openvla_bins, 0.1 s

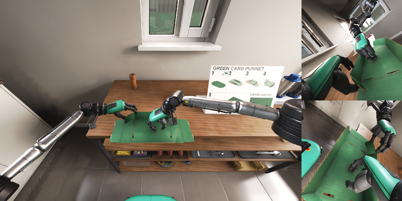R 43 153 560, 19 75 63, -97 5 23, 28, tips 15 24 124, 23 66 125, 6 69 125, -10 40 66, -21 39 59. L -115 83 584, 55 48 69, -78 60 20, 50, tips 14 -14 125, 24 -79 126, 6 -79 125, -10 -40 66, -22 -39 59. Base. Head 0 35. Camera 508, 0 -75 -67

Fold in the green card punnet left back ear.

128 128 128 128 128 128 107 128 128 128 128 128 128 128 128 128 128 128 128 128 128 128 134 131 125 128 128 127 133 128 128 128 128 128 128 128 128 128 128 128 128 128 128 128 128 128 128 128 128
